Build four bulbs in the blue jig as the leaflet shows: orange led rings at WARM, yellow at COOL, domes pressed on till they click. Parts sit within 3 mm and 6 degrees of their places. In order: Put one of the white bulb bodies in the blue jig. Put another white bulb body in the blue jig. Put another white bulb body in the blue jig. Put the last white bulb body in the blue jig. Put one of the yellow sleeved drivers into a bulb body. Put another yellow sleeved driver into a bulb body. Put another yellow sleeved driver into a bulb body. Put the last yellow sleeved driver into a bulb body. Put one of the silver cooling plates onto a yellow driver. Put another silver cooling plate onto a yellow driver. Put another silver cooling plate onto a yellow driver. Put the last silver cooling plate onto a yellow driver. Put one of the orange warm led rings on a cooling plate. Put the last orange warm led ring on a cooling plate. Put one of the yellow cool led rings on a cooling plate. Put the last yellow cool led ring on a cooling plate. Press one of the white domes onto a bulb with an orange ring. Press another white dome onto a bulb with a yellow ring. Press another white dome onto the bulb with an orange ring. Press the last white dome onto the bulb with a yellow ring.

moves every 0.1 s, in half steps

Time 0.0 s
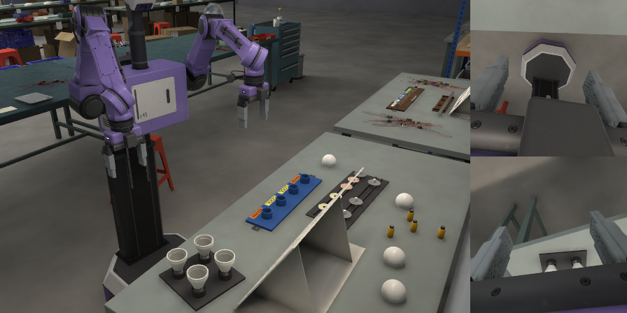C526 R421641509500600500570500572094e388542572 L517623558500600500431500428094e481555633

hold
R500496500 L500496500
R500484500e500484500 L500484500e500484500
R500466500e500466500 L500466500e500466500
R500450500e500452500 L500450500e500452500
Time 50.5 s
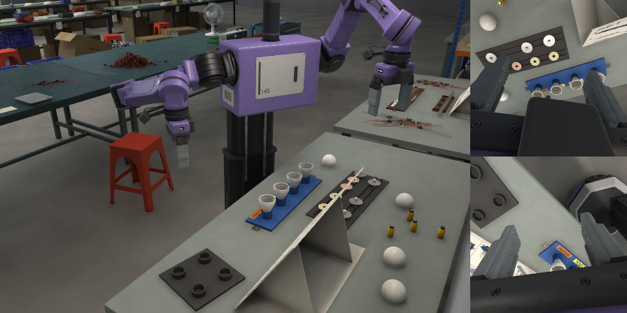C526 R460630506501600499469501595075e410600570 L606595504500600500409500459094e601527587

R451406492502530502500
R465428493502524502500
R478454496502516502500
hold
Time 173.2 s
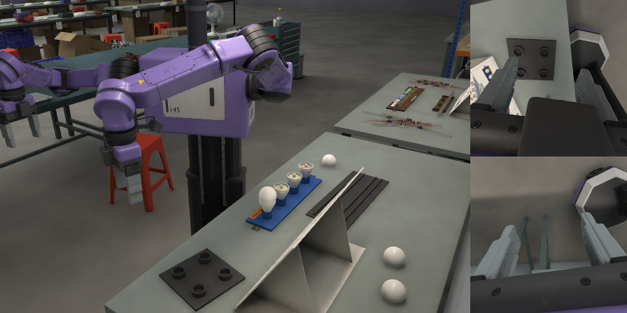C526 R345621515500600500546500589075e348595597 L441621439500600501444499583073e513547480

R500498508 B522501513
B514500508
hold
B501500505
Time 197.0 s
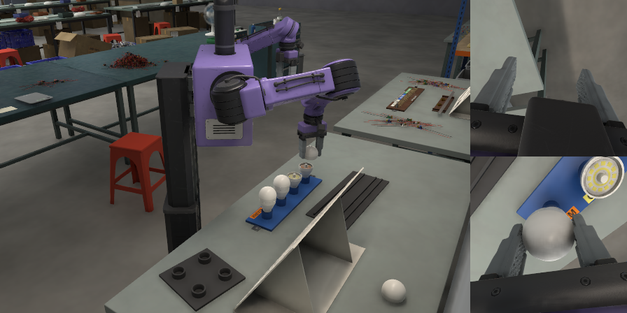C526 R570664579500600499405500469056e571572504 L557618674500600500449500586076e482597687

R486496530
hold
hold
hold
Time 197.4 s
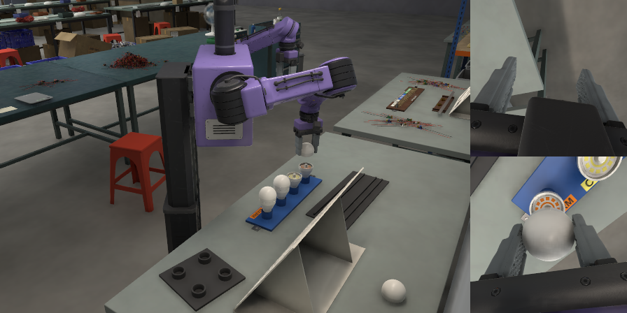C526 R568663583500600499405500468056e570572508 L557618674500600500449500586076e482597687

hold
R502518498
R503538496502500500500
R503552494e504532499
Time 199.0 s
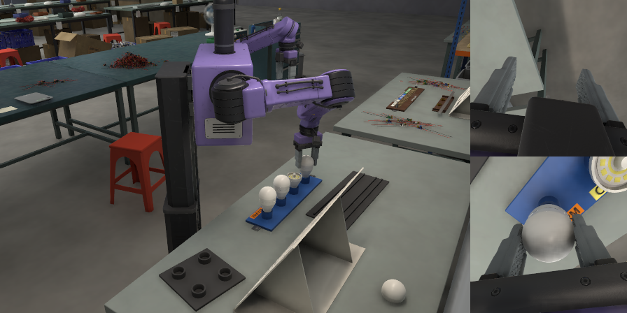C526 R569677583500600501405500468056e571580510 L557618674500600500449500586076e482597686

hold
hold
R500498498
hold
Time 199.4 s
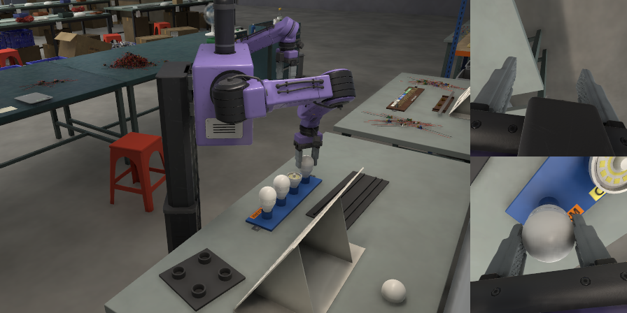C526 R569677583500600501405500468056e571580509 L557618674500600500449500586076e482597686

hold
hold
hold
R502498498
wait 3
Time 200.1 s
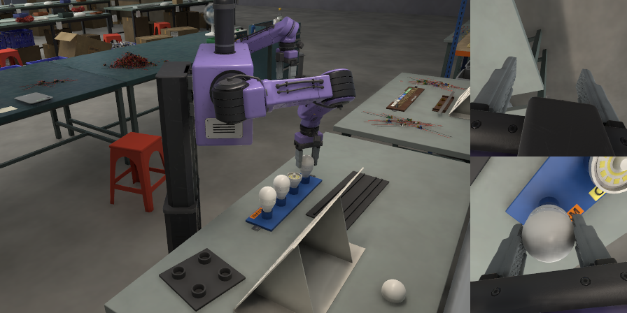C526 R569676583499600501405500468056e571580509 L557618674500600500449500586076e482597686

R502500498500500498517
hold
hold
hold
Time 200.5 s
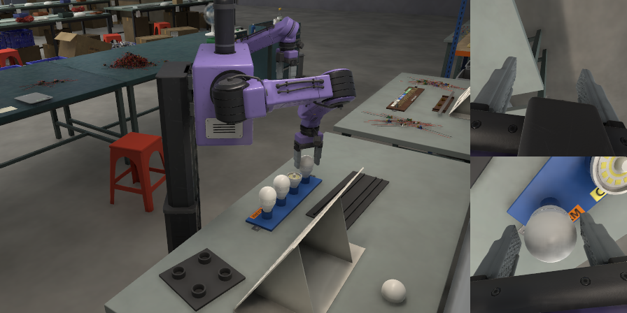C526 R569676582500600501405500468073e571579509 L558618674500600500449500586076e482597686

R498490500
R498476500
R500460500e500480492
R500448500e498472487
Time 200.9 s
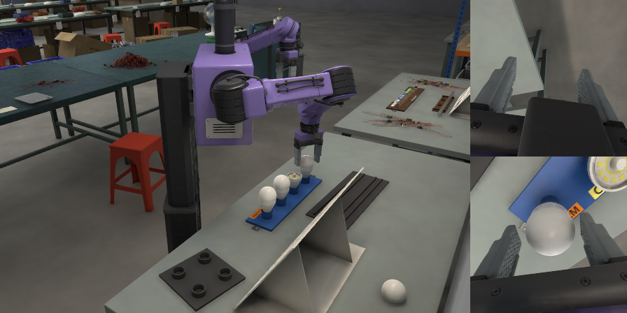C526 R569674582500600501405501468073e571577508 L558618674500600500449500586076e482597686

R501444496e499470485
R504442491500502500500e498462481
R516448472500506502500e500466467
R532460449498510502500e503472445
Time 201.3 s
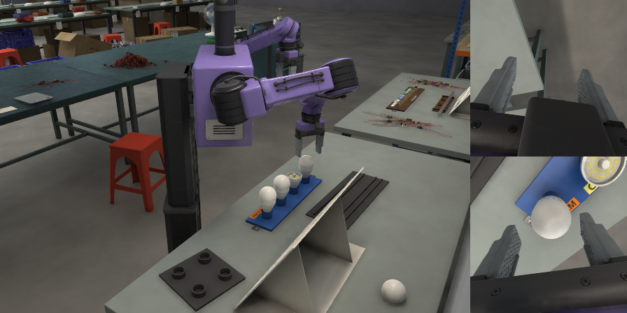C526 R570663581501600501405501470073e570571505 L557618674500600500449500586076e482597687

R550474424498512502500e504482427
R561488406500514500500e501488413
R568498395500514500503e498494408
R568504391500514500500e494500407
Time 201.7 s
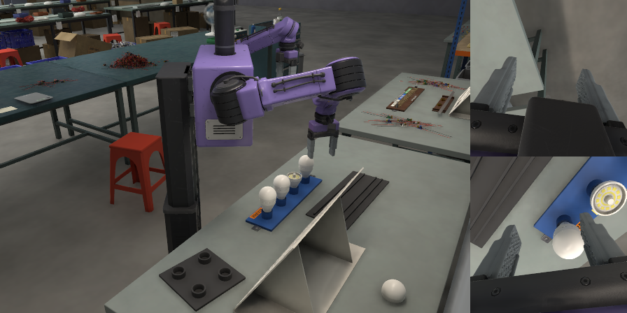C526 R580659565500600501403500478076e570568490 L558618674500600500449500586076e482597687

R568508391498514500500e489504410
R566512391498514500500e486510416
R566512393498514500500e483512421
R566514393500512500500
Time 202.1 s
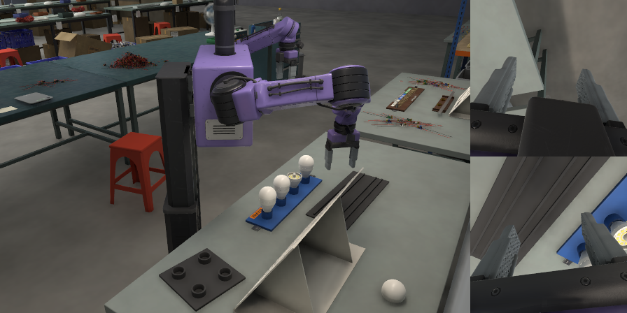C526 R592661545500600500401500486076e568569473 L557618674500600500449500586076e482597687

R566514393500512500500
R566516391500512500500
R564514390498512500500e477518442
R562514390498510500500e476524444
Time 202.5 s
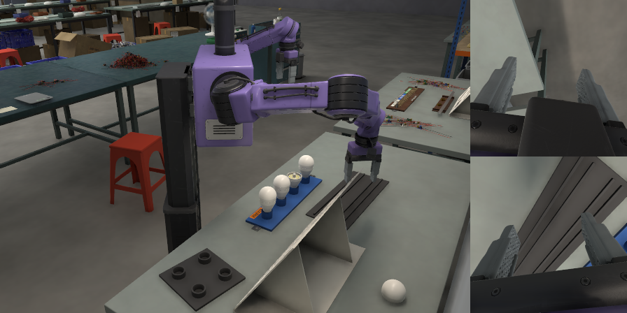C526 R604664526500600501400500494076e564572461 L557618673500600500449500586076e482597687

R558512389498510500500
R557512387498508500500
R551512384500508500500
R544512380500508500500e472520456
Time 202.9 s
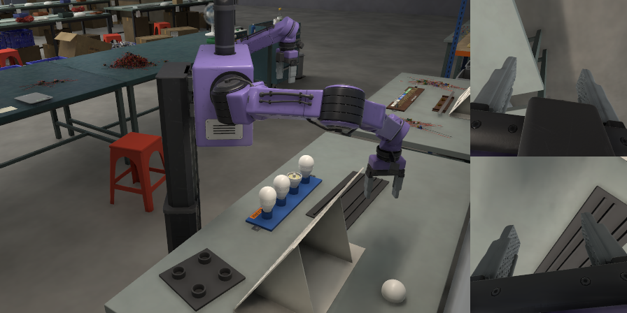C526 R614666505500600500400500499076e559575453 L557618673500600500449500586076e482597687

R534512378500508500500e467520453
R522514376498508500500e466520455
R508514375498508498500
R494516375498506500500
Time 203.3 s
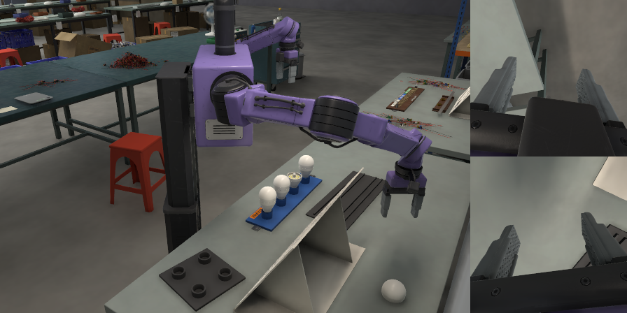C526 R619668485500600500400500503076e553578444 L558618673500600500449500586076e482597687

R482516376500506500500
R471518378500506500500
R460520382e439516449
R454520383498504500500e432520450
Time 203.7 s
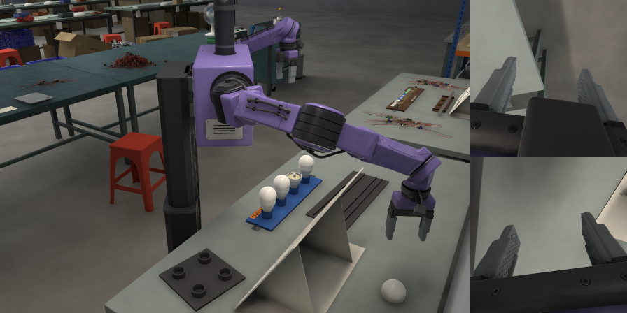C526 R615671463500600500400500507076e543580435 L558618673500600500449500586076e482597687

R449520388
R448520394498504500500
R452516411
R462512433
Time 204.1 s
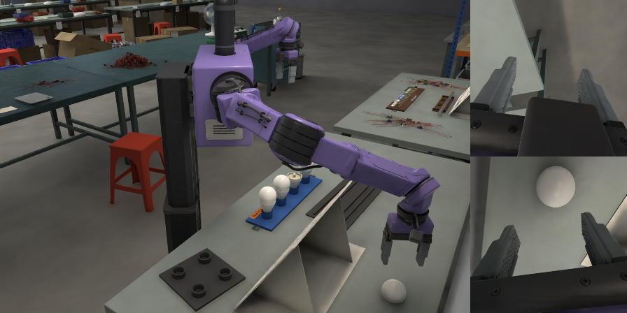C526 R605675441501600500400501509076e530583428 L557618673500600500449500586076e482597687

R475508460
hold
hold
R500500500
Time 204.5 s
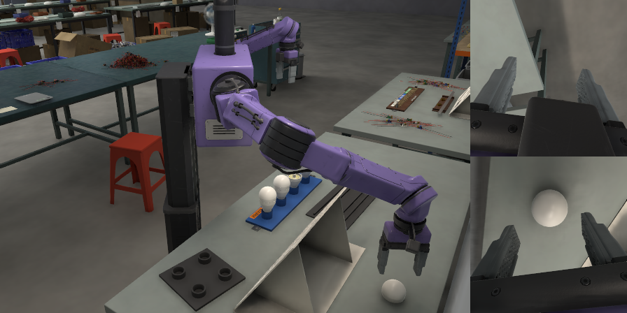C526 R602676436501600500400501510076e527584426 L557618673500600500449500586076e482597687

hold
hold
R498514500502500500497
R498532500
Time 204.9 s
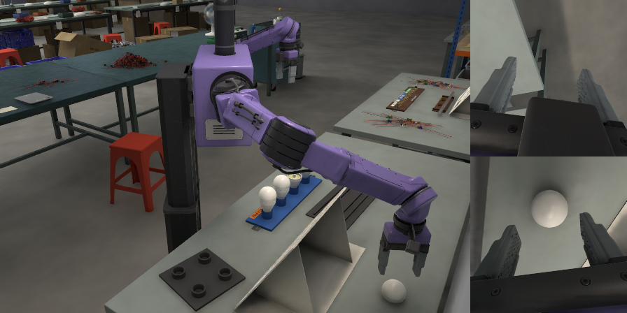C526 R601677436500600500400500510073e527584426 L557618673500600500449500586076e482597687

R498558500
R500574500
R500574502
R500562500500500500500
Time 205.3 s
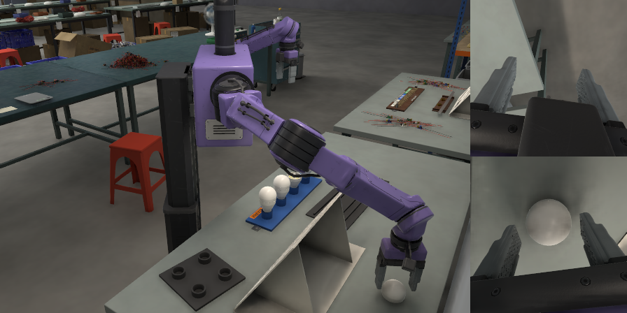C526 R601690436500600500400500510073e532586429 L558618673500600500449500586076e482597687

R498544500
R498530500
hold
R500506500
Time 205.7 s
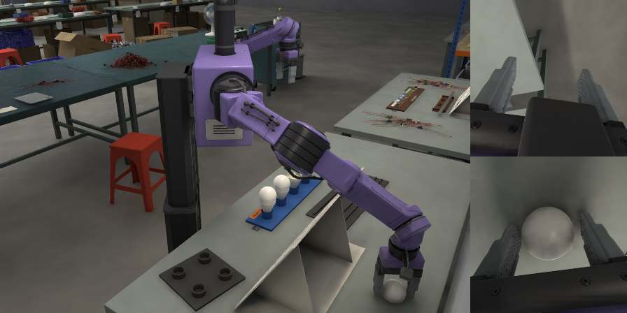C526 R601695436500600500400500510073e535588430 L557618673500600500449500586076e482597687

hold
R500500500
hold
R500498500500500500460
R500500500500500500460
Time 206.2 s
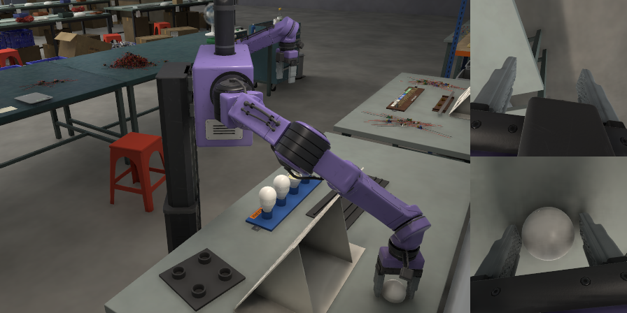C526 R601695436500600500400500510057e535588430 L557618673500600500449500586076e482597687

R500500500500500500460
R500500500500500500490
R500500500500500500490
R500500500500500500490
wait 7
R500500502
hold
hold
hold
R500482500
R502464502500498500500
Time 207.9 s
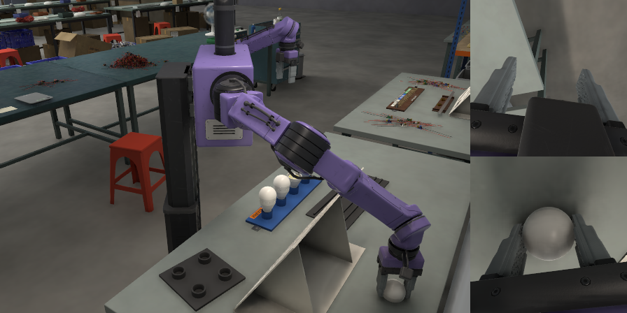C526 R601694436500600500400500510055e535588430 L558618673500600500449500586076e482597687

R511442516500494500500e483486491
R521434537500492500500
R535434562500488500500
R547442585500486500500
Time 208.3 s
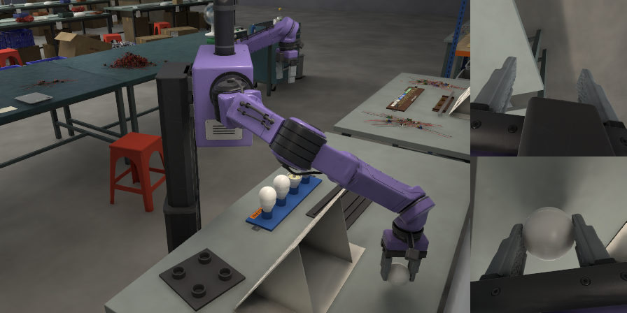C526 R604683442501600500400501505055e534585429 L557618673500600500449500586076e482597687

R553454604500486502500
R553464612500486502500
R549470616500488500500e561490545
R542476616500488500500e558494548
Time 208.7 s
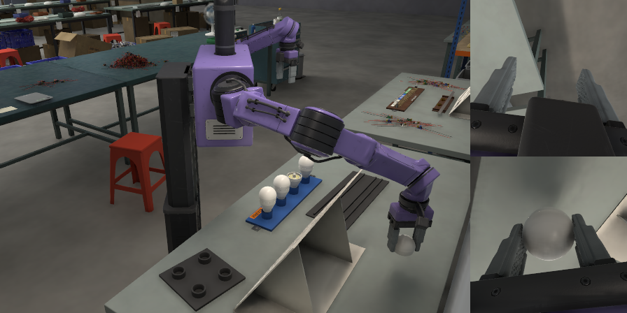C526 R614676461500600500400500496055e544582436 L558618674500600500449500586076e482597687

R533480621500488498500e553492549
R525480623500488498500e555492554
R510480626502490500500
R496480626502490500500
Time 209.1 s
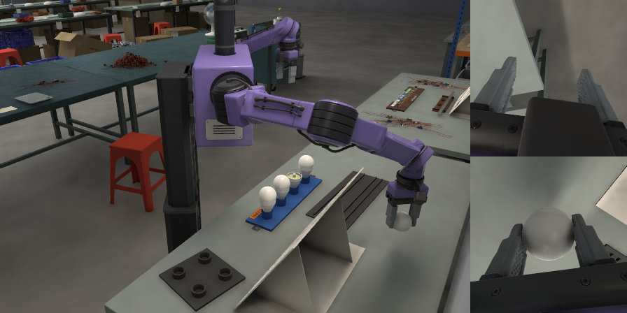C526 R619672483500600500401500489055e554580446 L558618673500600500449500586076e482597687

R478480622500490500500
R460482619500490500500e525480538
R445482614500492500500e519482530
R434484607502492500500e517482530
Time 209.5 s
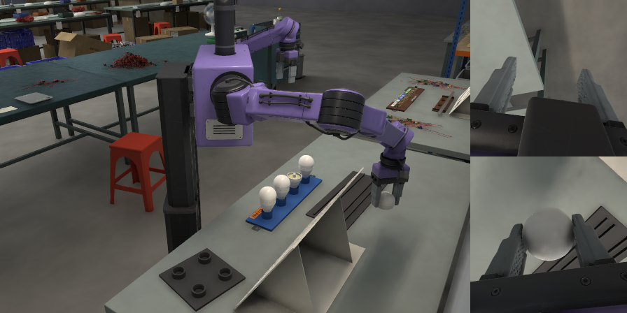C526 R614669505500600500401500483055e560576453 L558618674500600500449500586076e482597687

R427486602502494500500e516478532
R420488596500494500500e516482532
R414488595500494500500
R410488592500494500500
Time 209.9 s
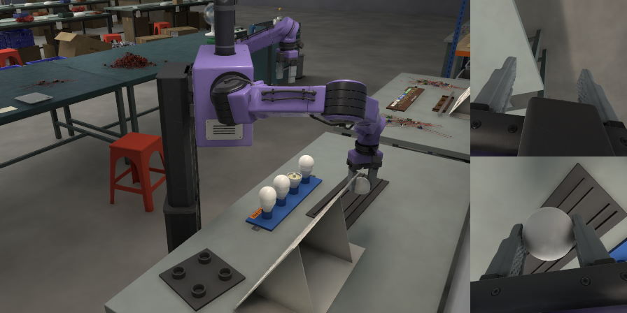C526 R600667524501600500402501480055e563573459 L558618674500600500449500586076e482597687

R409490588502494502500
R405492587502494502500e520482555
R406492585e519486557
R404494585500496500500e520488565
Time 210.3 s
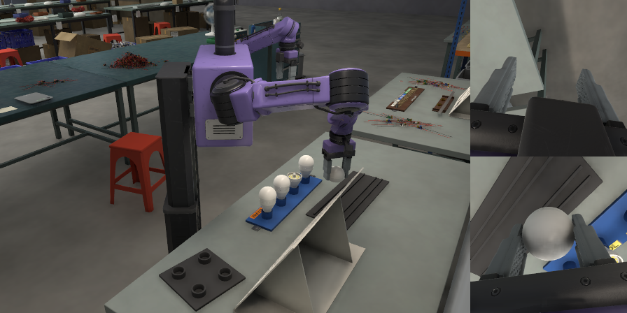C526 R583665540500600500403500476055e566569469 L557618673500600500449500586076e482597687

R404494583e518488573
R402494583e516488583
R405494579e512488582
R410494572e508490581 L500500500
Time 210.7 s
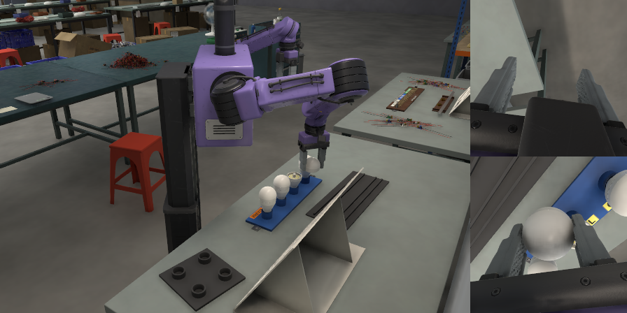C526 R566664555500600500403500475055e569566483 L558618674500600500449500586076e482597687

R430496556
R450498539
R474500519
hold
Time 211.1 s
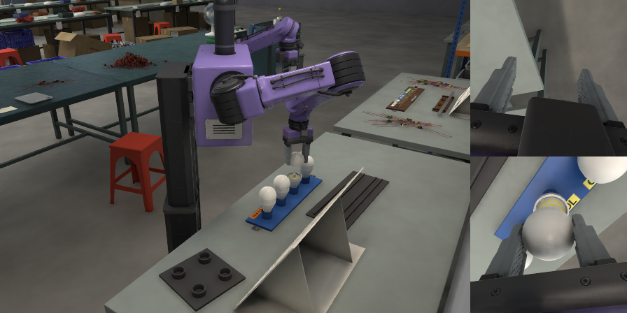C526 R555663563500600500403500475055e570565493 L557618674500600500449500586076e482597687

hold
hold
R500500500500498500500
hold
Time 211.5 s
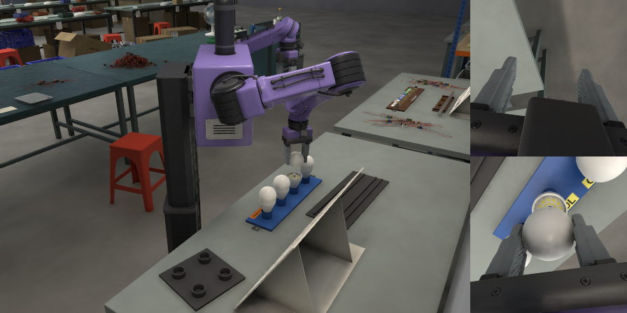C526 R555663563500600500403500475055e570565493 L558618673500600500449500586076e482597687

hold
R498516498
R498536498
R496550497e508536510
